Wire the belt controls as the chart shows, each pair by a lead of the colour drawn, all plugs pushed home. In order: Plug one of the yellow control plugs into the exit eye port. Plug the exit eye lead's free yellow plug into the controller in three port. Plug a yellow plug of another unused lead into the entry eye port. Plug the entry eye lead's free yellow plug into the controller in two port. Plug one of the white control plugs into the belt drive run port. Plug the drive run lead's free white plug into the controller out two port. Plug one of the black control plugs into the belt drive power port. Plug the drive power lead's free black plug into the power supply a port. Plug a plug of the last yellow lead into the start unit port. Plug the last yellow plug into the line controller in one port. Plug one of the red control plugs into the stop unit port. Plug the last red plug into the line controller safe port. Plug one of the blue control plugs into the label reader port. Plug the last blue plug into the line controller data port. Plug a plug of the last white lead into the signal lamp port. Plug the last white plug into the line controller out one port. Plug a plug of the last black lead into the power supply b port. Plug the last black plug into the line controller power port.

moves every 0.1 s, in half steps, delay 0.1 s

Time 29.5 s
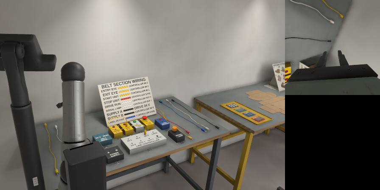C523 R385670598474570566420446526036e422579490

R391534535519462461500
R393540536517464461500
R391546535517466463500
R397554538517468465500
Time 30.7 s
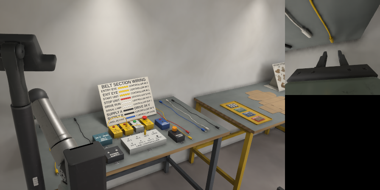C523 R336703616476567570405500468036e381615505

hold
hold
R502502500
hold
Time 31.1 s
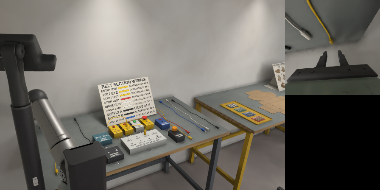C523 R336704616476567571405500468036e380615505

R502510502502494502490
R500524506508484505500
R499536508510480505500
R498542506506484502500
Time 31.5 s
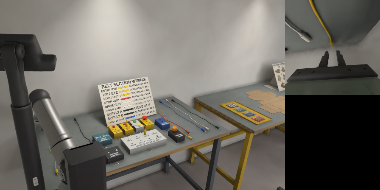C523 R336709617468563571409500459026e384617509

R500538502504492502500e499524514
R500528500502496502500e490520503
R498518498e494512502
Re498504502
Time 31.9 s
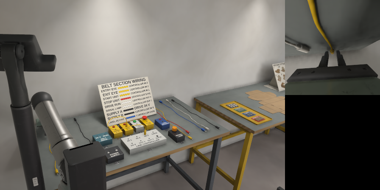C523 R336715617464562570411499455026e383621511

hold
hold
hold
R500500500500500500474
hold
